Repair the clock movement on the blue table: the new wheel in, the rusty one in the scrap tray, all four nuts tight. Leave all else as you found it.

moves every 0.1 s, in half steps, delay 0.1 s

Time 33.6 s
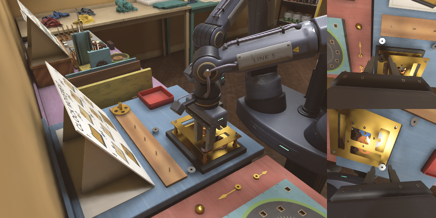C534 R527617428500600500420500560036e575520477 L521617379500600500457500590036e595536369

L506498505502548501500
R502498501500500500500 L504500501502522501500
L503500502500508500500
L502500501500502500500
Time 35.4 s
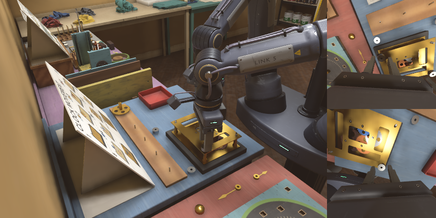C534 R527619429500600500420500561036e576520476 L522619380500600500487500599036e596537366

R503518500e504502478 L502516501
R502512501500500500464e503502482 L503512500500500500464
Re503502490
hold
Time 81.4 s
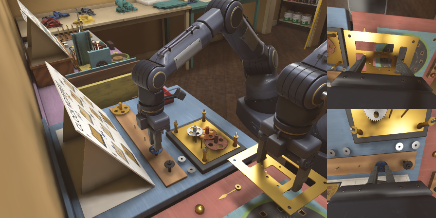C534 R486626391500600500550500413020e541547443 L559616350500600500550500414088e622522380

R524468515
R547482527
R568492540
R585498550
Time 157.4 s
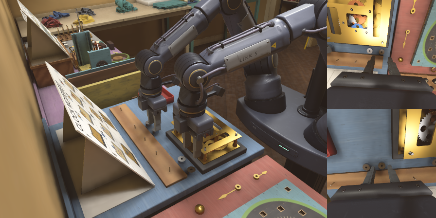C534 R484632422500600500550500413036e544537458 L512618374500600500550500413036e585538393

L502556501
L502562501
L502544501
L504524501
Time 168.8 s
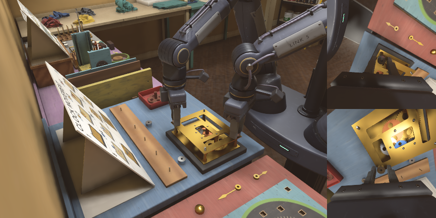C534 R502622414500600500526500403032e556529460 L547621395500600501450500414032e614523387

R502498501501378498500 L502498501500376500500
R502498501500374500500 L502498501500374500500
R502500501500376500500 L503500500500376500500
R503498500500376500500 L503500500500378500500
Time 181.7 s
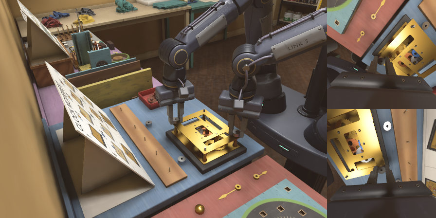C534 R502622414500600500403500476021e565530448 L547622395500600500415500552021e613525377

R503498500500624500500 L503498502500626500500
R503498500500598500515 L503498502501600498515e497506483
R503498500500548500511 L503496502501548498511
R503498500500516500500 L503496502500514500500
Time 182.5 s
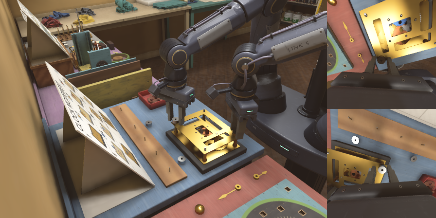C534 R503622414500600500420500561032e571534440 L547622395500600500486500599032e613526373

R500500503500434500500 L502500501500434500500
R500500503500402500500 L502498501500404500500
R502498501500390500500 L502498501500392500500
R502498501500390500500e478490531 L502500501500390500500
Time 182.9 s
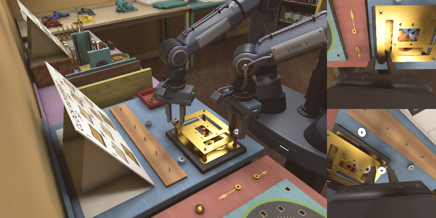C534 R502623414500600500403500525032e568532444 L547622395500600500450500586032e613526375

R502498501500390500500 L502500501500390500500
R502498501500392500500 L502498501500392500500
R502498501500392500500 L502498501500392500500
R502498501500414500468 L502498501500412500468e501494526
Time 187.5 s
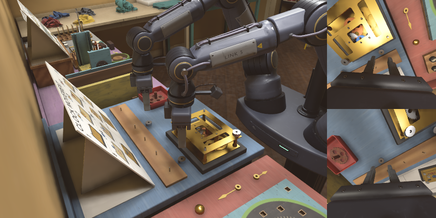C534 R478618432501600500515500401036e545534465 L506618385500600500502500400036e582541394

R503556500499454502500 L503556500500436500500
R503560500500472500500 L503560500500464500500
R503546500 L503546500500486500500
R503524500 L503524500
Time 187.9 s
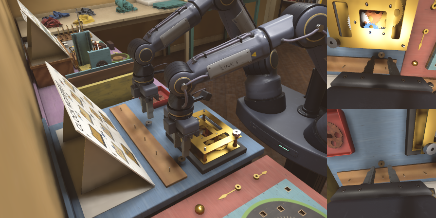C534 R478628432501600500550499413036e541537466 L505628385501600500549500413036e578544398

L504510501
R503500500 L503502500
hold
hold
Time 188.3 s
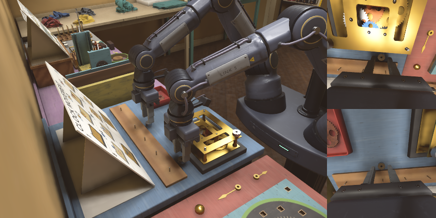C534 R478632432500600500550500414036e540537466 L505632385500600500550500413036e577545398

hold
R503506500 L502504501
R503514500 L503512502
R503520500 L504520501
R503520500e496508485 L503522500
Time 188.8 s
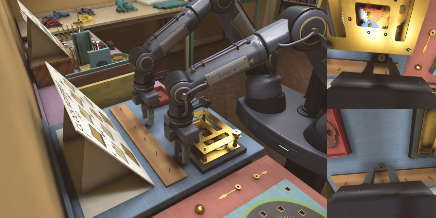C534 R478634432500600500550500413036e539538465 L505634385500600500550500413036e577545398

R503518500e496506485 L503518500499498502500
R503514500502500501500e494506491 L503514500
hold
hold
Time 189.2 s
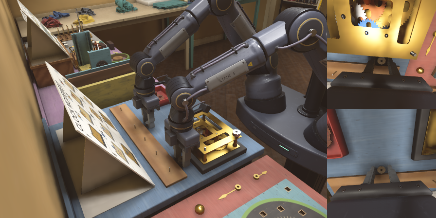C534 R478638432500600500550500414036e538539463 L505638385500600500551500414036e576546398

hold
R503498500500500500464 L501498498502500501464
hold
R501500498 L503500500500500500500
hold
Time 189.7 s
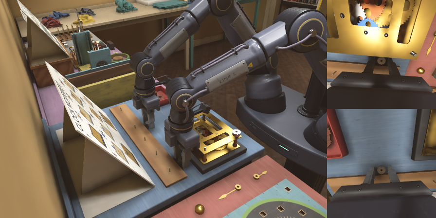C534 R478638432500600500550500414036e538539463 L505638385500600500551500414036e576546398

hold
hold
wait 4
R502484501 L503484500
R502466501499498502500 L503466500500498500500
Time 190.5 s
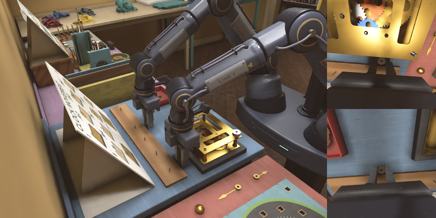C534 R478638432500600500550500414021e538539463 L505638385500600500551500414021e576546398

R503438500499484502500 L502440501500486500500
R504422498500466500500 L502422501500466500500
R503410500500436500500 L502412501500434500500
R504416501501410498500 L501416498500408500500e511490525
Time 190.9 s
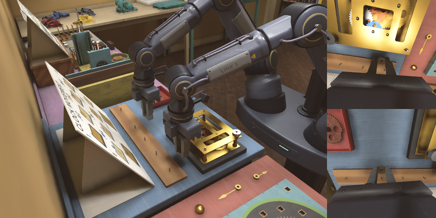C534 R478627432499600500560500420021e541536467 L505627385500600500560500420021e579543399

R509434502500394500500 L507432498500394500500e506496529
R518456499500388500500 L512454497500386500500
R537476497500384500500 L521478495500382500500
R555490496502386501500 L528492493500384500500
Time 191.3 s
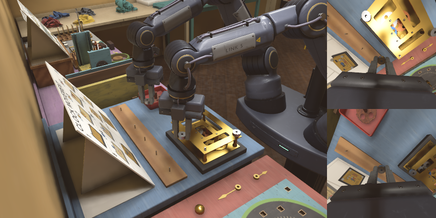C534 R480613432500600499598500480021e543533474 L506613384500600500598500482021e582541404

R569498494500386500500 L536498492500384500500
R579498494500384500500 L542498491500382500500
R582498493500384500500 L543500489500382500500e516494539
R582498493500384500500 L543500489498382499500
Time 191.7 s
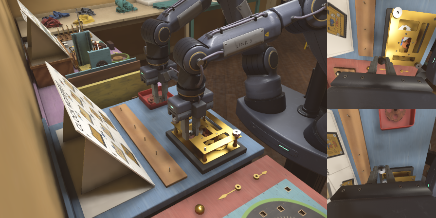C534 R492612431500600500581500558021e548529482 L513612383500600500580500560021e585539410

R582498493500384500500 L539498491498386499500
R581498495500386500500 L533498492500396500500
R582498493501386498500 L525498493500420500500
R582498493501384498500 L516500495500448500500
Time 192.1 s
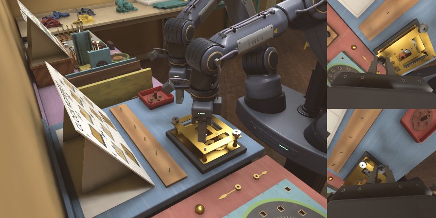C534 R509612430500600500512500599021e553527489 L520612381500600500512500599021e588539418

R572498493500390500500 L508500496500476500500
R562500496498396499500 L506498499500490500500
R547498497500420500500
R528498498501450498500
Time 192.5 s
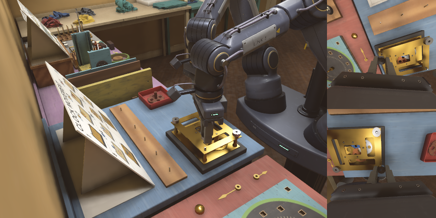C534 R524612429500600500438500578021e557525494 L522612380500600500487500599021e588539420

R514498498500476500500
L501500498
R504498501500498500500
hold
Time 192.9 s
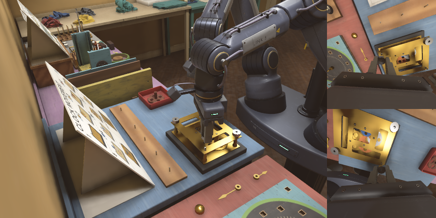C534 R527612429500600500421500561021e558525495 L522612380500600500487500599021e588539420

hold
hold
R502510501 L502508501
R502522501 L502518501
R502528501e495502486 L502526501
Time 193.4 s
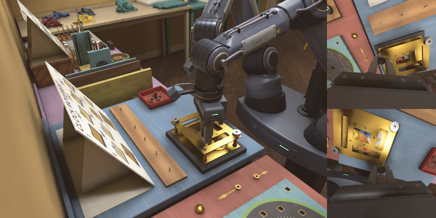C534 R528613429500600500420500561021e557525495 L522613380500600500487500599021e588539420

R503530500 L502528501
R504524498 L503524500
R503520500 L503518500
R502514501 L501512498
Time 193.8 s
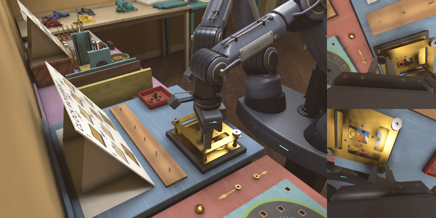C534 R528619429500600500420500561021e556526493 L522619381501600500487500599021e587541420

R502510501 L503510500
R503506500 L503508500
R503504500
hold
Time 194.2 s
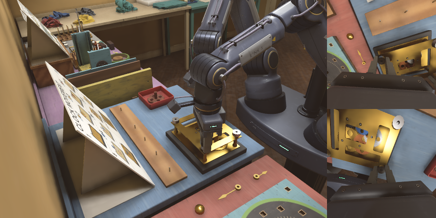C534 R527622429500600500420500561021e555526492 L522621381500600500487500599021e586541420

hold
R503502500500550500500 L502500501500548500500
R503502500500600500500 L502500501500598500500e507484473
R503502500500624500500 L502498501500624500500
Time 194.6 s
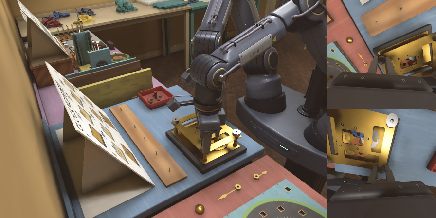C534 R528622429500600500436500577021e555526492 L522621380500600500509500600021e586541419

R503502500500624500500 L502498501502626501500
R503502500500624500500 L502498501502624501500
R503502500500628500500 L502498501502626501500
R503502500500628500500 L502498501502626501500
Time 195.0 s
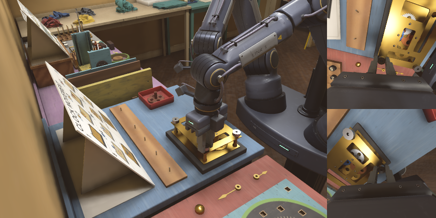C534 R528622429500600500520500598021e558525490 L522621380500600499584500555021e589536411

R501502498500624500500 L502498501500624500500e508490462
R501502498500628500500 L502498501500626500500
R501502498500624500500 L502498501501622498500
R501502498500628500500 L502498501501626498500
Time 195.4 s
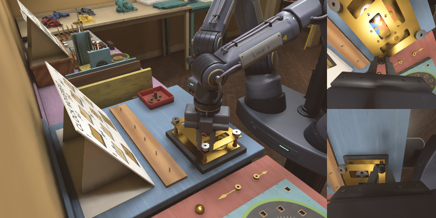C534 R527622429500600500589500546021e560524489 L522621380500600499595500470021e591533402

R503502500500628500500 L503498502503626500500
R503502500500626500500 L503498502502624501500
R503502500500624500500 L503498502500622500500
R502502501500626500500e514494481 L503498502500626500500e502502464
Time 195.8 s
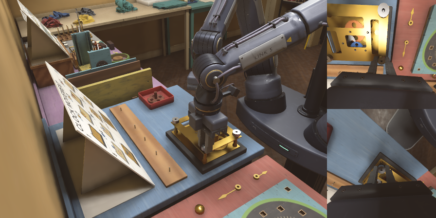C534 R527622429500600500591500460021e562523487 L522622380499600500535500406021e593532393

R502500501500628500500 L503498502501626498500
R502500501500628500500 L503498502501626498500
R503500500500626500500 L503498502500624500500
R503500500500624500500 L503496502500624500500
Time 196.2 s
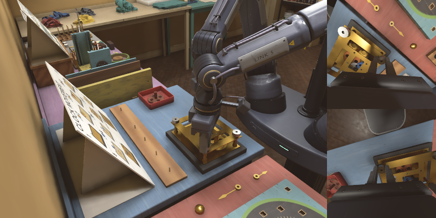C534 R527622429500600500524500403021e565522484 L522622380500600500448500414021e594532385

R503500500500624500500 L503496502500624500500
R503500500500626500500 L503496502500626500500e500508470
R503500500500624500500 L502496501500622500500
R503500500500626500500 L502496501500626500500
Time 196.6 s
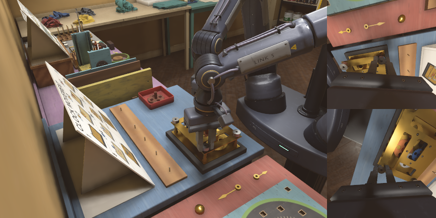C534 R527622429500600500439500421021e568521481 L522622380500600500401500487021e595533378

R503500500500624500500e523496472 L502496501500624500500
R503500500500624500500 L502496501500624500500
R503500500500626500500 L502496501500626500500
R503500500500626500500 L502496501500626500500
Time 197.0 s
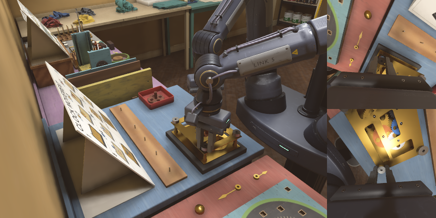C534 R527622429500600500400500498021e573520477 L522622380500600500428500570021e595536371

R503500500500614500514e536500454 L502496501500614500514
R503500500500574500511 L502496501500574500511
R503500500500530500500 L502496501500530500500
hold
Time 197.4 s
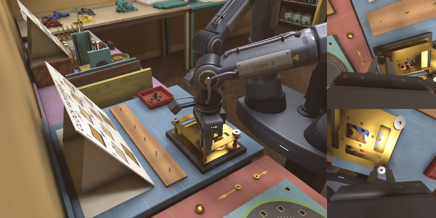C534 R527622429500600500420500560021e579520470 L522622380500600500486500599024e595538365

hold
hold
R502498501500490500500 L502500501500490500500
R502498501500450500500 L502500501500450500500
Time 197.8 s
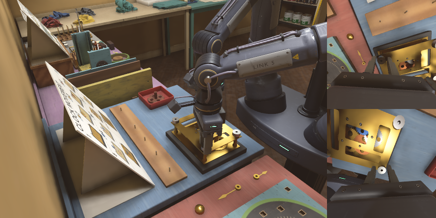C534 R528622429500600500420500560032e579520469 L522621380500600500486500599032e595538365

R502500501500404500500 L502500501500404500500e499488529
R500500500500380500500 L502498501500380500500
R502498501500376500500 L502498501500376500500
R502498501500374500500 L503498500500374500500
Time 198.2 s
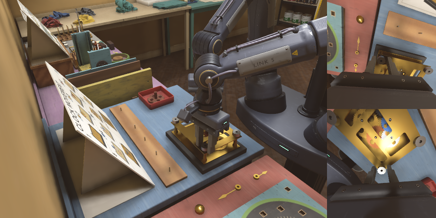C534 R527622429500600500400500497032e575520473 L522621381500600500427500568032e595536370

R502498501500376500500 L502498501500376500500
R502498501500374500500 L502498501500374500500
R502498501500376500500 L502498501500376500500
R502500501498378499500 L503500500500378500500e496492536
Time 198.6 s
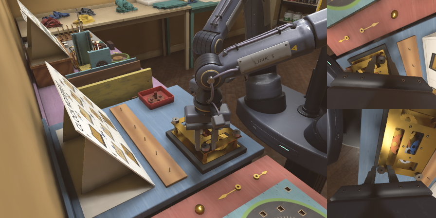C534 R527622429500600501440500420032e570521479 L522621381500600500401500486032e595534376

R502500501498376499500 L503500500500376500500
R502498501500374500500 L502498501500374500500
R503498500502376501500 L502498501500376500500
R503498500500374500500 L502498501500374500500
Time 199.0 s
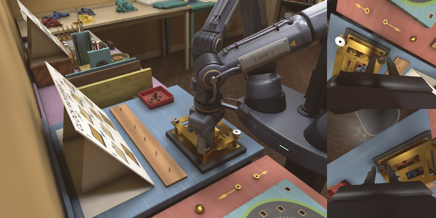C534 R527622429500600500524500403032e566521483 L522621381500600500449500414032e594532383

R503500500500374500500 L502500501501374498500
R500498500500376500500 L502500501500376500500e491502543
R503498500500374500500 L503498500500374500500
R502498501500376500500 L503498500500376500500
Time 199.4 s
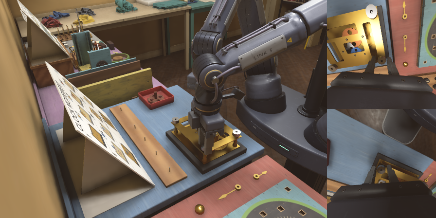C534 R527622429500600500591500459032e563522485 L522621381500600500535500406032e593532391

R502500501500374500500 L503498500500374500500
R500500500500378500500e492504504 L502500501500378500500
R503498500500376500500 L502500501500376500500
R503498500500374500500 L503498500500376500500e487512548
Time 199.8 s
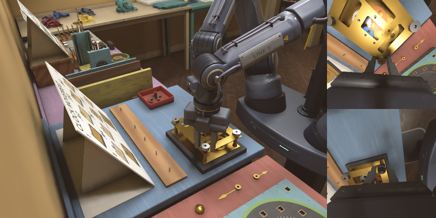C534 R527622429500600500589500546032e561523487 L522621381500600500595500470032e592533399

R502498501500378500500 L503498500500378500500
R502500501500374500500 L503500500500374500500
R503500500500376500500 L503500500500376500500
R503500500500374500500 L503500500500374500500
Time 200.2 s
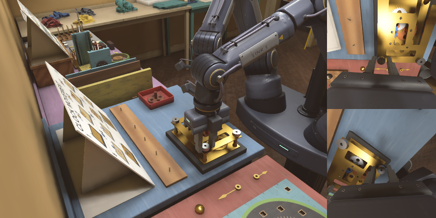C534 R527622429500600500519500598032e559524489 L522621381500600500583500556032e590535409

R503498500500376500500 L503498500500378500500
R503498500500374500500 L503498500500374500500e481528546
R502498501500384500500 L502498501500384500500
R502500501498426499500 L500500500498426499500
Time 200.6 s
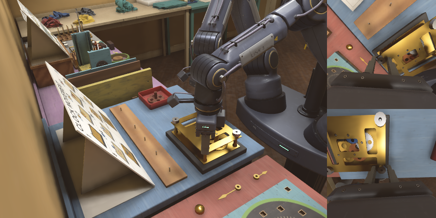C534 R527622429500600500436500577032e556525491 L522621381500600500509500600032e587539418

R503500500498470499500 L501500498500470500500
hold
hold
L503498500
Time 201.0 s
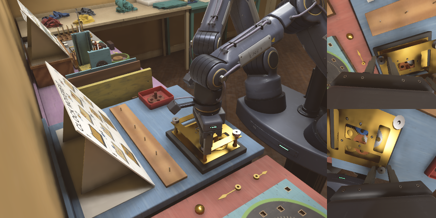C534 R528622429501600500420501560032e555526492 L522621381500600500486500599032e586542421

hold
R501498498500500503468 L503498500500502500468
hold
R502498501500500500500 L503498500500500500500
hold
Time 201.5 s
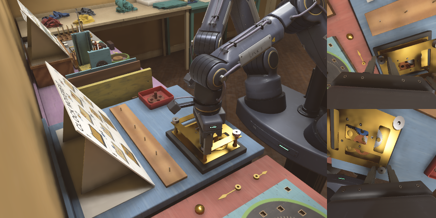C534 R527622429500600500420500560031e555526492 L522621381500600500487500599032e586542421

hold
hold
hold
hold
